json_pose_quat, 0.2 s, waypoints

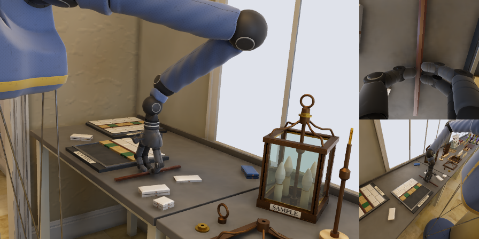R 428 -332 13, 0 0 -100, 32 95 0, 8, tips 0 -17 159, 15 14 160, -15 14 160. Base. Camera -726 -1179 553, 83 52 -22, 54 -84 6
{"arm": {"position": [0.428, -0.332, 0.013], "rotation": [0.001, -0.162, -0.987, 0.001], "gripper": 0.008, "thumb": [0.000, -0.017, 0.159], "index": [0.015, 0.014, 0.160], "middle": [-0.015, 0.014, 0.160]}, "base": [0.000, 0.000, 0.000]}

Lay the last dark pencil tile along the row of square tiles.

{"arm": {"position": [0.428, -0.330, 0.025], "rotation": [0.002, -0.153, -0.988, 0.000], "gripper": 0.000, "thumb": [0.000, -0.010, 0.154], "index": [0.015, 0.008, 0.157], "middle": [-0.015, 0.008, 0.157]}}
